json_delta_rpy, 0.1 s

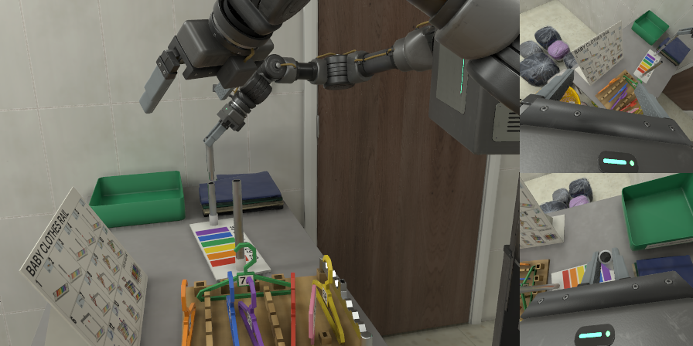R 724 -319 1129, 67 23 -70, 33 -95 0, 21. L 591 450 1379, 59 -49 -64, -64 -77 0, 110. Base. Camera 441 1081 1472, 9 -95 -30, -100 -9 -3

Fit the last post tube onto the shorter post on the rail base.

{"right": {"position": {"x": 0.4, "y": -0.8, "z": 0.2}, "rotation": {"roll": -0.2, "pitch": -0.1, "yaw": -0.4}, "grip": 0.00}}
